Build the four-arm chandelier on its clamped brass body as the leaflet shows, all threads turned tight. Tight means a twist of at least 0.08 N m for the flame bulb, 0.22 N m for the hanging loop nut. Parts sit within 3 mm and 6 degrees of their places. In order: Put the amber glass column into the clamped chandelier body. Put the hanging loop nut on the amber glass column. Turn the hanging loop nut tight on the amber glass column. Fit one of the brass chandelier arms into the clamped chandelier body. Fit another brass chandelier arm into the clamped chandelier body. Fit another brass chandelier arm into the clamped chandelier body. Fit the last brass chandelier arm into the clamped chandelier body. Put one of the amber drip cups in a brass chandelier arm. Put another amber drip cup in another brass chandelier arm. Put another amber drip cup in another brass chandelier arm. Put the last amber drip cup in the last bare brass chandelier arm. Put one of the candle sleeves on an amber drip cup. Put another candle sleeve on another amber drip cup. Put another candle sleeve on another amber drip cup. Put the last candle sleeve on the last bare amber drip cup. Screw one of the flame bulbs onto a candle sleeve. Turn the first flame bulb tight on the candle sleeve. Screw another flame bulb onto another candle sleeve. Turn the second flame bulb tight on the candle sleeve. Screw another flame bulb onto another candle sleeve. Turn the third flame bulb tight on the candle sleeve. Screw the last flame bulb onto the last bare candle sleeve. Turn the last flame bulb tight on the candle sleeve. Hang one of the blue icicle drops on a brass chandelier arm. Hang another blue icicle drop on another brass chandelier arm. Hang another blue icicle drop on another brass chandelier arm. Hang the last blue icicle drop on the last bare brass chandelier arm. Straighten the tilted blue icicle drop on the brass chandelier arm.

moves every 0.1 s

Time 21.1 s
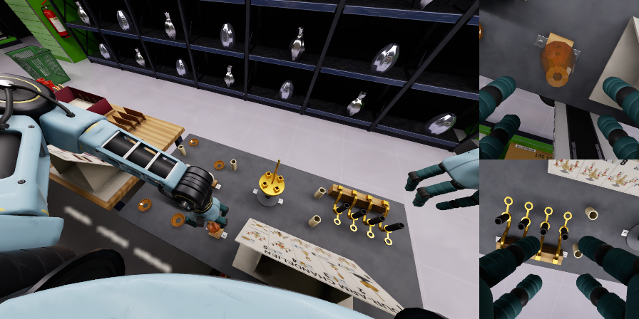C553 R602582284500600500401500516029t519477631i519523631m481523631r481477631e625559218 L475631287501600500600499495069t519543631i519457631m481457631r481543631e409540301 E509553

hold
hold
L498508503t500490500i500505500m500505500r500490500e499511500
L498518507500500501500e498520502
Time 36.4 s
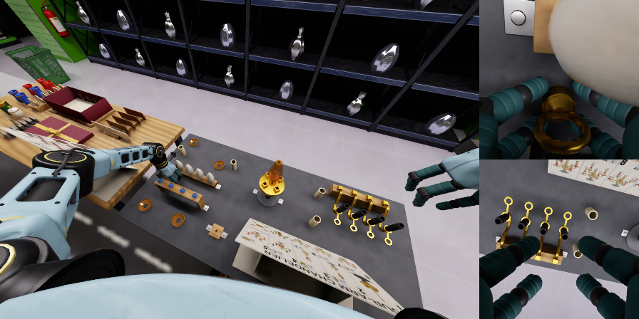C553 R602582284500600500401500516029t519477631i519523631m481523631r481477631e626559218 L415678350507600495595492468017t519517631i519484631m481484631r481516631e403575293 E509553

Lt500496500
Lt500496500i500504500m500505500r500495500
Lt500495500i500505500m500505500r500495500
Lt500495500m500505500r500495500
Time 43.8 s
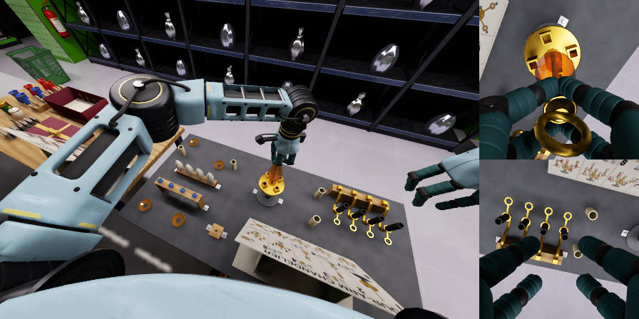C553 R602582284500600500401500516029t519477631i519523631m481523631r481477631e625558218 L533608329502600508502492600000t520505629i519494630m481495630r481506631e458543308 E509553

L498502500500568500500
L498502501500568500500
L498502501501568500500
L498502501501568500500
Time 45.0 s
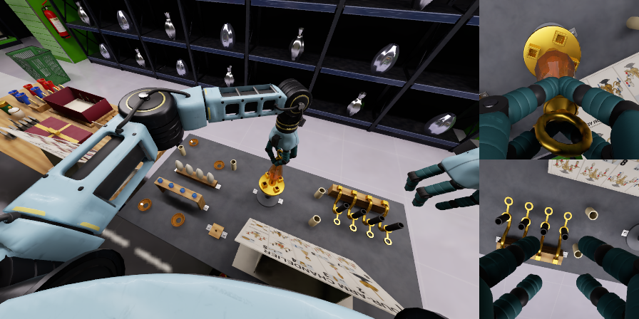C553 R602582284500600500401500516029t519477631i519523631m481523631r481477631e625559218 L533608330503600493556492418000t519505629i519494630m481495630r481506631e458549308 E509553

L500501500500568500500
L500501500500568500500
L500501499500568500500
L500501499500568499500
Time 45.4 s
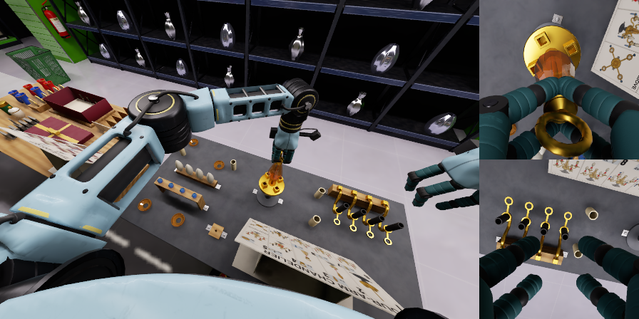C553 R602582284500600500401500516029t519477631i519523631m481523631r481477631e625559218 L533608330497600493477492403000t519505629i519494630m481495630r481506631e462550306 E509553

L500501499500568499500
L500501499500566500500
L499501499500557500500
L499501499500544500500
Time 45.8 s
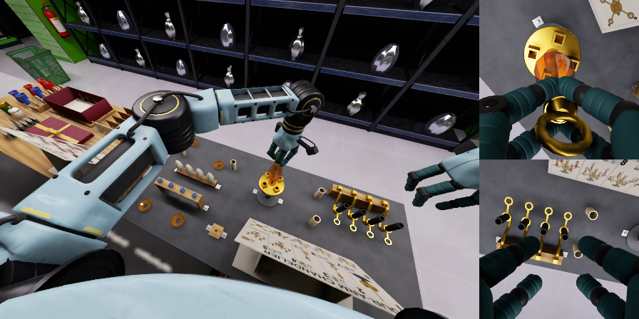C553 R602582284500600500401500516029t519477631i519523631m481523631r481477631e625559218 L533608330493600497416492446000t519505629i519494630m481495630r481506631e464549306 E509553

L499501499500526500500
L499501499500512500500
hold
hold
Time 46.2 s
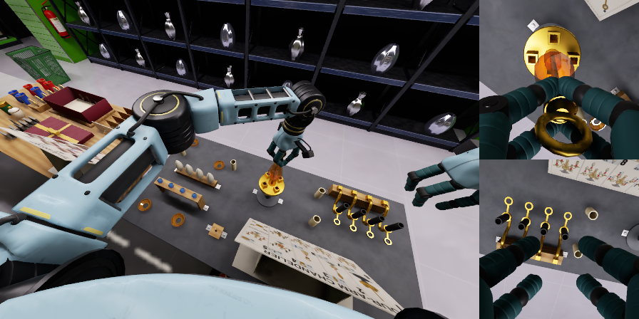C553 R602582284500600500401500516029t519477631i519523631m481523631r481477631e625558218 L533608329492600498409492460000t519505629i519494630m481495630r481506631e465549306 E509553

hold
Lt499490494i500518489m500518489r500480488
Lt499499499i500506496m500506496r500493495
Lt499510501i500492500m500491500r500508499
Lt499513502i500487501m500486501r500513501
Lt499512502i500485502m500486502r500514502
Lt500508501i500488501r500511501
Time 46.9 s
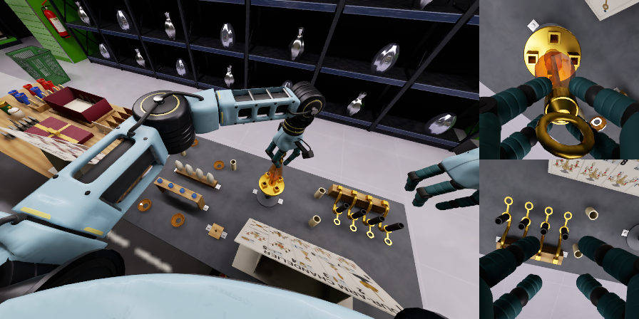C553 R602582284500600500401500516029t519477631i519523631m481523631r481477631e625559218 L533609329492600498409492460017t519517631i519484631m481484631r481516631e464549305 E509553

Lt500503500i500496500r500504500
Lt500501500m500499500
L498499499501494500500t500499500r500499500
L498500499501481500500i500501500
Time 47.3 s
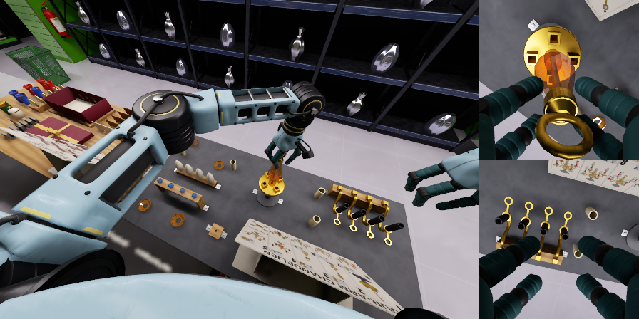C553 R602582284500600500401500516029t519477631i519523631m481523631r481477631e625559218 L533609329492600498409492458024t519520631i519480631m481481631r481520631e464549305 E509553

L498500500500465499500r500499500
L498500500500450499500
L498499500501440499500
L498499499501435499500
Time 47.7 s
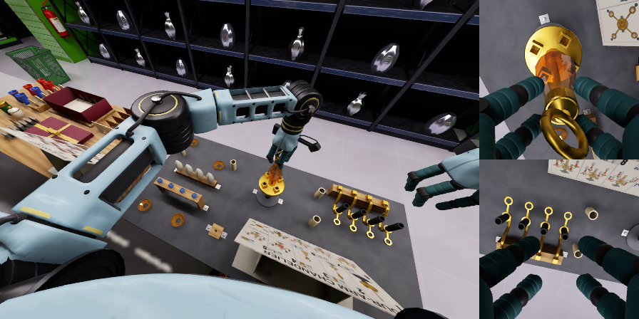C553 R602582284500600500401500516029t519477631i519523631m481523631r481477631e625559218 L533609329495600495444493417023t519519631i519480631m481481631r481519631e463550306 E509553

L498499499501433499500
L498500499501433499500
L498500499501433500500e491496501
L497500499501433500500
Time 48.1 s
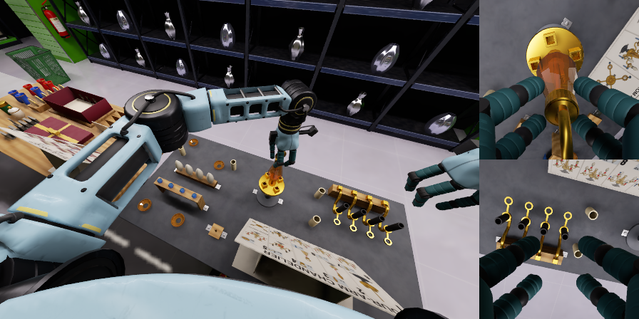C553 R602582283500600500401500516029t519477631i519523631m481523631r481477631e625559218 L533609330500600494524495403022t519519631i519481631m481481631r481519631e460549307 E509553

L498499498501433500500
L498499498501433500500
L498499498500434500500
L498499498500434500500
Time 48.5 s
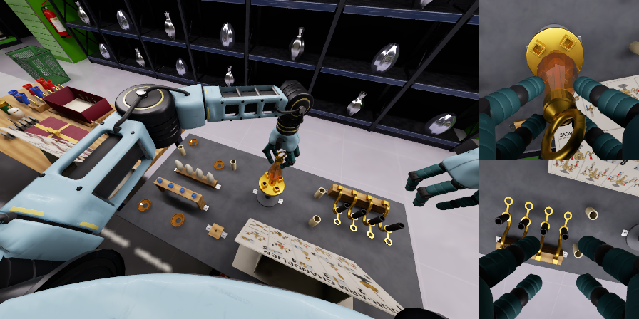C553 R602582284500600500401500516029t519477631i519523631m481523631r481477631e625558218 L533608329504600497588495452022t519519631i519481631m481481631r481519631e457548308 E509553

L498499499500433501500
L498499499500433501500
L499499498500433501500
L499500498500433501500
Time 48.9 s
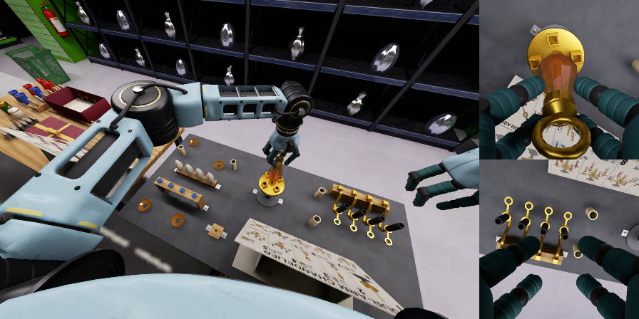C553 R602582284500600500401500516029t519477631i519523631m481523631r481477631e625558218 L532608329504600501595496532022t519519631i519481631m481481631r481519631e457546308 E509553

L499500498500433501500
L499499499500433501500
L499499499499434500500
L500499498499434500500
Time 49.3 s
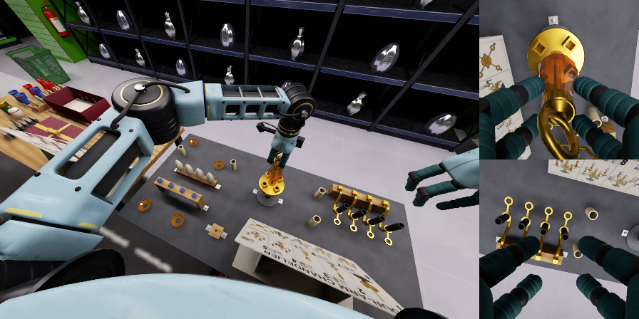C553 R602582284500600500401500516029t519477631i519523631m481523631r481477631e625558218 L532608329501600502540497592022t519519631i519481631m481481631r481519631e458545307 E509553

L499500498499434500500
L499500499499433500500
L499499499499433500500
L499499499499433500500
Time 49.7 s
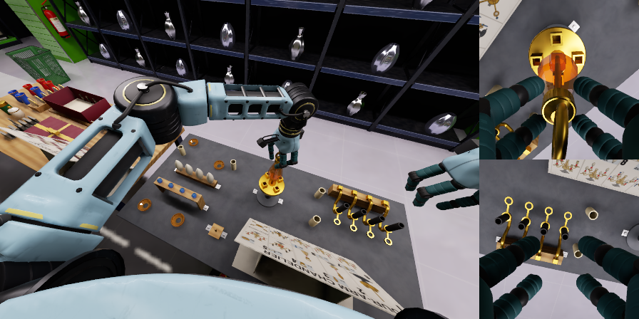C553 R602582284500600500401500516029t519477631i519523631m481523631r481477631e625558218 L533608329500600502459498591022t519519631i519481631m481481631r481519631e459544307 E509553

L499499499499433499500
L499499499500433499500
L498499500500440499500
L498499499500451499500
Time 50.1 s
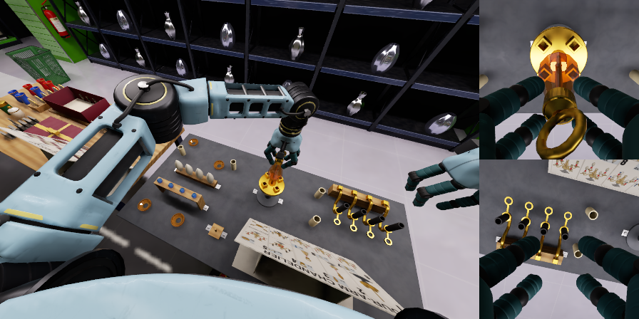C553 R602582284500600500401500516029t519477631i519523631m481523631r481477631e625558218 L533608329499600501406499533022t519519631i519481631m481481631r481519631e460543307 E509553

L499500499500466499500
L499500499
hold
L498499499500499500500
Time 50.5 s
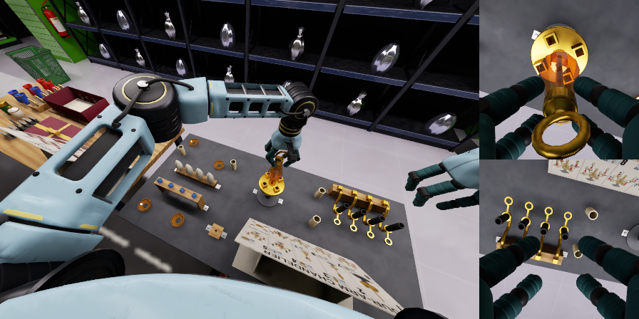C553 R602582284500600500401500516029t519477631i519523631m481523631r481477631e625558218 L533608329500600501400500504022t519519631i519481631m481481631r481519631e460543307 E509553

hold
hold
Lt500495500i500504500m500505500r500495500
hold
Lt500495500i500504500m500505500r500495500
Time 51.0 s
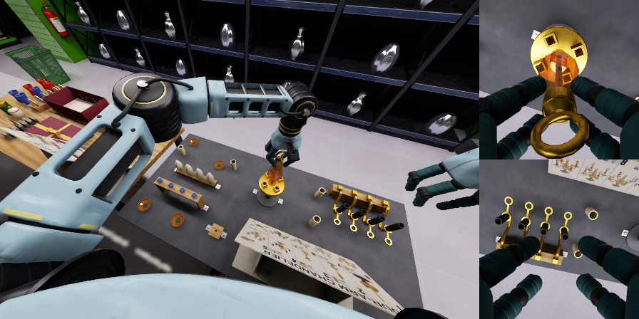C553 R602582284500600500401500516029t519477631i519523631m481523631r481477631e625558218 L533608329500600500400500503017t519516631i519483631m481484631r481516631e460543307 E509553

Lt500495500i500504500m500505500r500495500
Lt500495500i500504500m500505500r500495500
Lt500495500i500504500m500505500r500495500
Lt500500499i500504500m500505500r500495500
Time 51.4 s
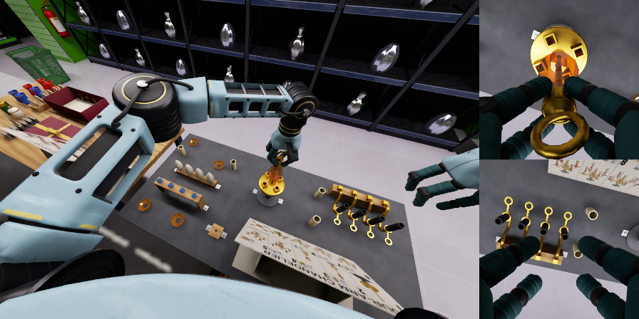C553 R602582284500600500401500516029t519477631i519523631m481523631r481477631e625558218 L533608329500600500400500503007t519511632i519487631m481489631r481511631e460543307 E509553

Li500504500m500505500r500495500
Lt500501500i500505500m500505500r500495500
Li500505500
Li500505500
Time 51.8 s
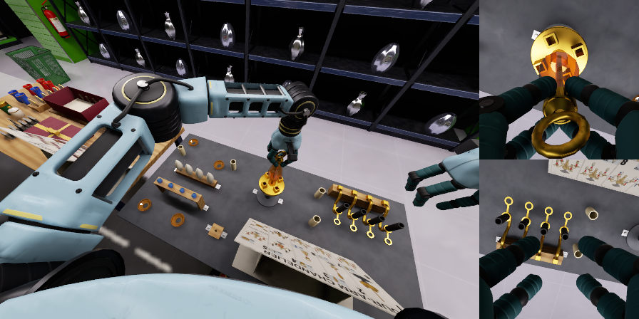C553 R602582284500600500401500516029t519477631i519523631m481523631r481477631e625558218 L533608329500600500400500503005t519512631i519491632m481493632r481508632e460543307 E509553

Li500502499
Lt500493497i500510495m500511495r500488495
Lt500487494i500519490m500520489r500480489
L499500499t500484492i500525486m500525485r500474485
Lt500489495i500519490m500521488r500478488
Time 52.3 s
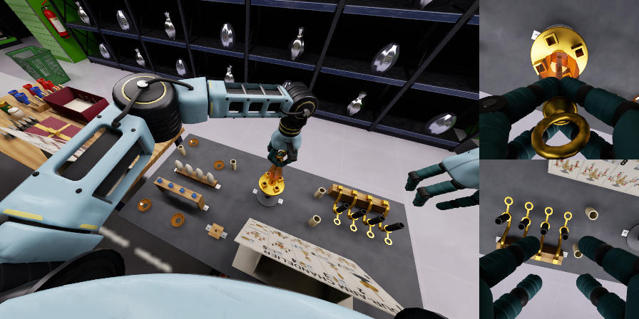C553 R602582284500600500401500516029t519477631i519523631m481523631r481477631e625558218 L533608329500600501400500503000t519506629i519494630m481495631r481506631e460543307 E509553

L498499499500507500500t499492497i500516492m500518490r500481490
L498499499500519500500t499493497i500514492m500517491r500482490
L498499499499535500500i500515492
L498499499500550500500r500481490
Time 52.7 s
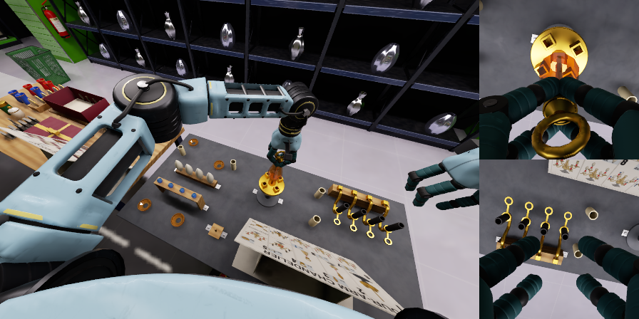C553 R602582284500600500401500516029t519477631i519523631m481523631r481477631e625558218 L533608329500600500403500524000t519506629i519494630m481495631r481506631e460543307 E509553

L498499499500560500500t500492496i500516491m500519489r500480489
L498499499500565500500t500491496i500519490m500521488r500478488
L498499499500566500500t499489494i500521488m500523486r500476486
L498499500500566500500i500522487m500524485r500475485
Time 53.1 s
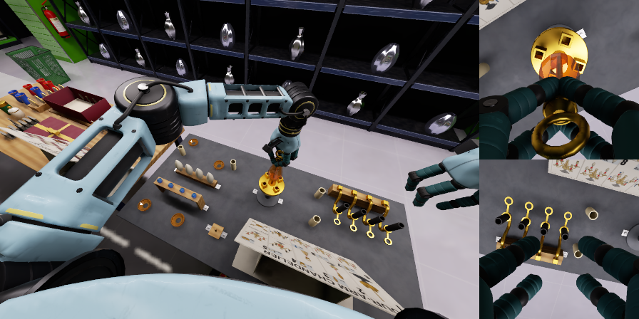C553 R602582284500600500401500516029t519477631i519523631m481523631r481477631e625558218 L533608329500600500447500585000t519506629i519494630m481495631r481506631e459544307 E509553

L498499500500566500500
L498499500500566500500
L498499500500566500500
L498499500500566500500
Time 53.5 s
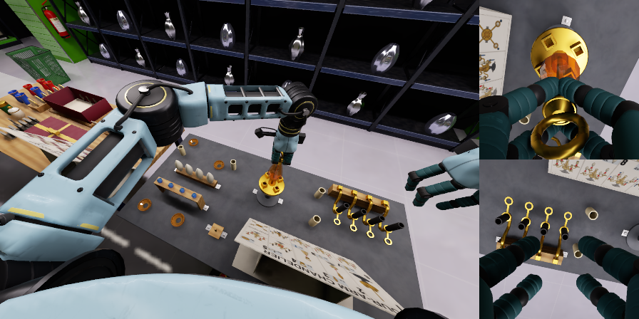C553 R602582284500600500401500516029t519477631i519523631m481523631r481477631e625558218 L532609329500600500525500597000t519506629i519494630m481495631r481506631e459546307 E509553

L498499500501567500500
L498499500501567500500
L498499500501566500500
L499499500500566500500
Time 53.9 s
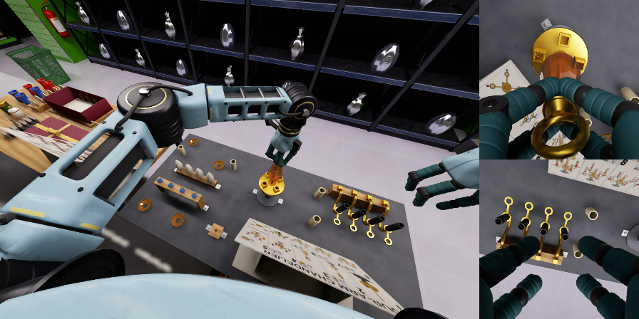C553 R602582284500600500401500516029t519477631i519523631m481523631r481477631e625558218 L532609329500600500588500547000t519506629i519494630m481495631r481506631e459547307 E509553

L499499500500566500500
L499499500500567500500
L499499500500566499500
L499499500500566499500
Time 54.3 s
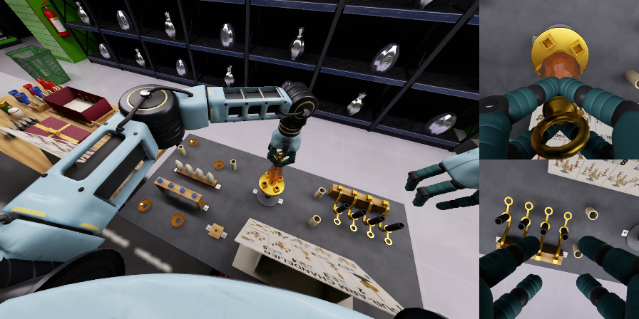C553 R602582284500600500401500516029t519477631i519523631m481523631r481477631e625558218 L533609329500600500594500467000t519506629i519494630m481495631r481506631e459548307 E509553

L499499500500566499500
L499500500501567500500
L499500500501567500500
L500499500500566500500m500524486
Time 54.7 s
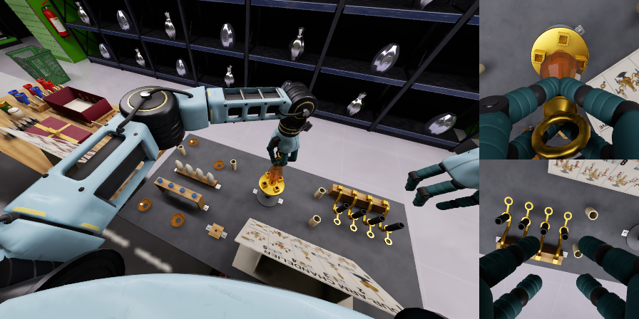C553 R602582284500600500401500516029t519477631i519523631m481523631r481477631e625558218 L533609329500600500540500408000t519506629i519495630m481495631r481506631e459548307 E509553

L499499500500566500500
L499499499500566500500
L499499499500567500500
L499499499500567500500
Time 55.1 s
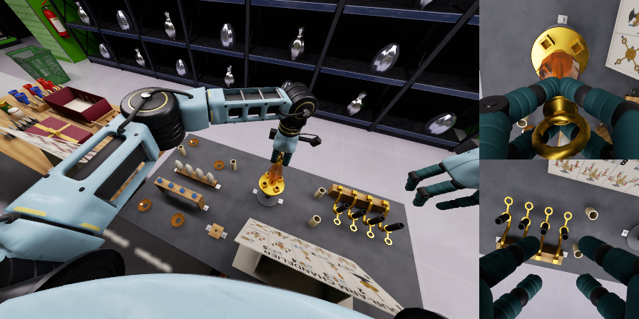C553 R602582284500600500401500516029t519477631i519523631m481523631r481477631e625558218 L533609329500600500460500409000t519506629i519495630m481496631r481506631e459549307 E509553

L499499499500560500500
L499499499500549500500
L499499499500534500500
hold
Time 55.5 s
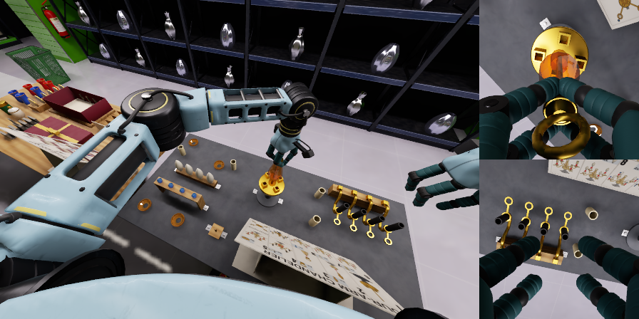C553 R602582284500600500401500516029t519477631i519523631m481523631r481477631e625558218 L533609329500600501413500451000t519506629i519495630m481496631r481506631e459549307 E509553

hold
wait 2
Lt500491495i500518489m500520487r500478487
Lt500500499i500506496m500507495r500491494
Lt500509502i500492500m500491499r500507499
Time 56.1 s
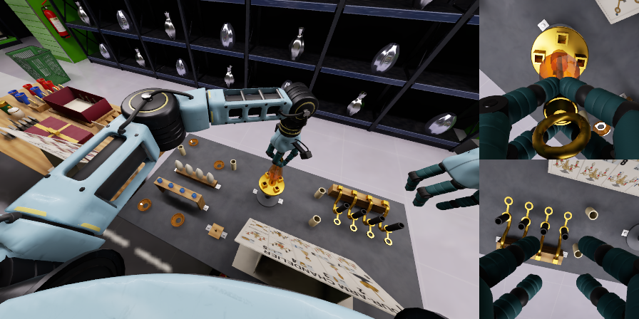C553 R602582284500600500401500516029t519477631i519523631m481523631r481477631e625558218 L533609329500600501410500455000t519507629i519494630m481495631r481507631e459549307 E509553

Lt499512502i500486501m500486500r500512500
L498499499t499513502i500485501m500486501r500512500
Lt499509501i500488501m500490501r500510500
Lt500502500i500496500m500496500r500504500
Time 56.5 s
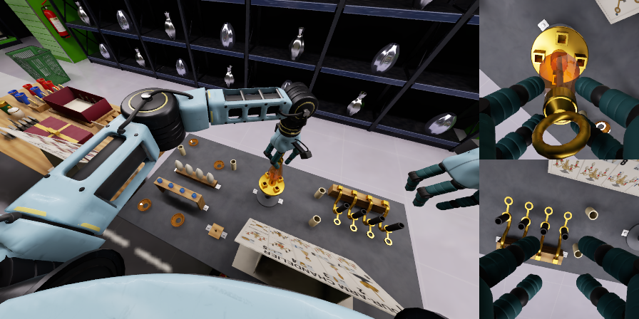C553 R602582284500600500401500516029t519477631i519523631m481523631r481477631e625558218 L533609329500600501410500456025t518521631i519480631m481481631r481519631e459549307 E509553

Lt500499500m500499500
L499500499500494500500i500502500
L499500499500482500500
L499499499500466500500
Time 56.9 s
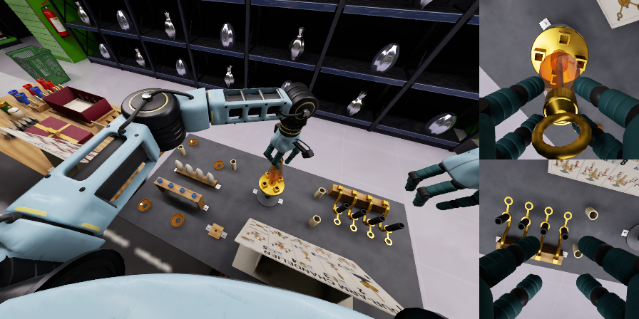C553 R602582284500600500401500516029t519477631i519523631m481523631r481477631e625558218 L533609329500600500417500444022t518519631i519481631m481481631r481520631e459549307 E509553

L498499499500450499500
L498499499500440499500e501496500
L498499499500436499500
L498499499500435500500
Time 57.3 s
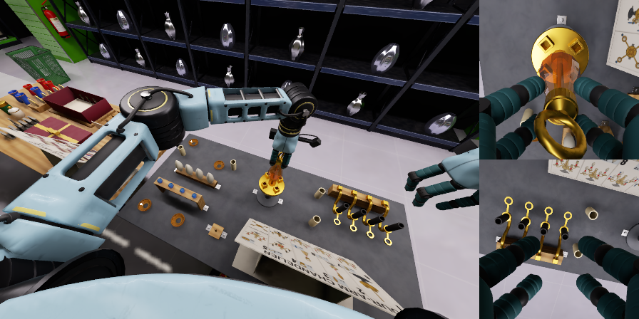C553 R602582284500600500401500516029t519477631i519523631m481523631r481477631e625559218 L533609329500600500475500403022t518519631i519481631m481481631r481520631e459548307 E509553

L499500499500435500500
L499500499500434500500
L498499499500434500500
L498499499500434500500
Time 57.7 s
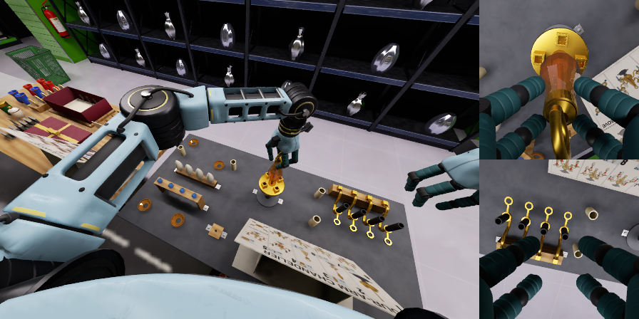C553 R602582284500600500401500516029t519477631i519523631m481523631r481477631e625559218 L533609329500600500554500416022t518519631i519481631m481481631r481520631e459548307 E509553

L498499499501435500500
L499499499501435500500
L499499498501435500500
L499499498500434499500
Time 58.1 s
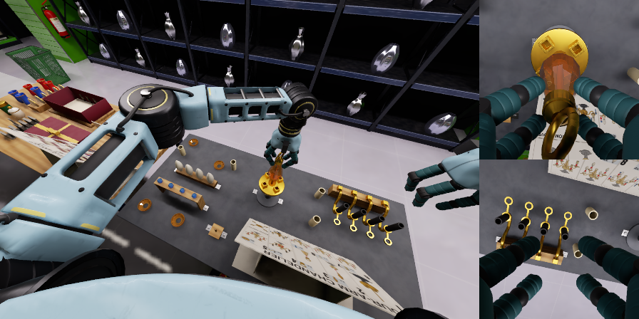C553 R602582284500600500401500516029t519477631i519523631m481523631r481477631e625559218 L533609329500600500598500481022t518519631i519481631m481481631r481520631e459547307 E509553

L498500498500434499500
L498500499500434500500
L498499499500434500500
L499499499500435500500
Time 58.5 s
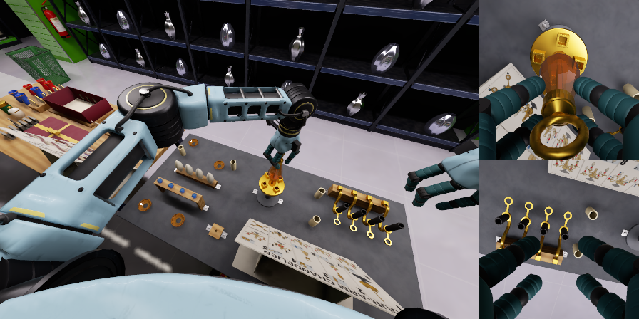C553 R602582284500600500401500516029t519477631i519523631m481523631r481477631e625559218 L533609329500600500581500559022t518519631i519481631m481481631r481520631e459547307 E509553

L499499499500435500500
L499500499500435500500
L499500499500434500500
L499499499500434500500
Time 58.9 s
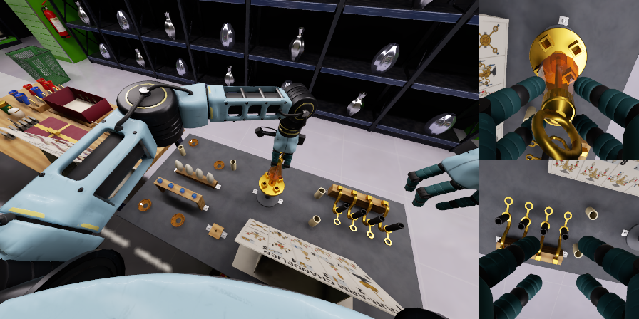C553 R602582284500600500401500516029t519477631i519523631m481523631r481477631e625559218 L533609329500600500512500599022t518519631i519481631m481481631r481520631e459546307 E509553

L499499499500434500500
L499499498500434500500e504495499
L499499498500435500500
L499499499500435500500
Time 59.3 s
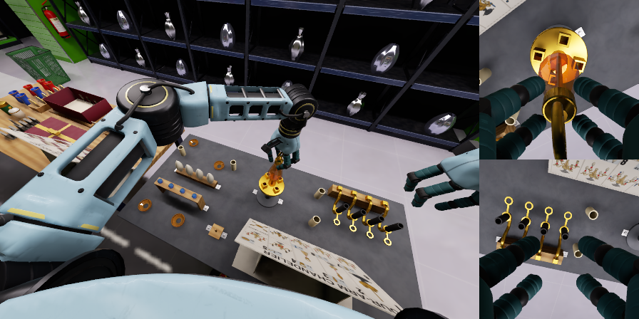C553 R602583284500600500401500516029t519477631i519523631m481523631r481477631e625559218 L533610329499600500436500577022t518519631i519481631m481481631r481520631e460545307 E509553

L499500499500435499500
L498500499500440499500
L498500499500451499500
L498499499500466500500
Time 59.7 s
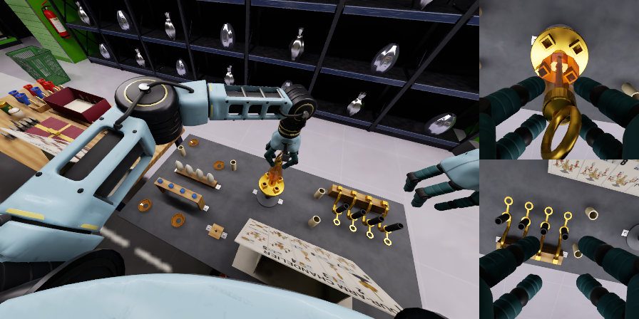C553 R602583284500600500401500516029t519477631i519523631m481523631r481477631e625559218 L533610329500600500402500518022t518519631i519481631m481481631r481520631e460544307 E509553

hold
L499499499500494500500
hold
hold
L498499499500500500500t500495500i500504500m500505500r500495500
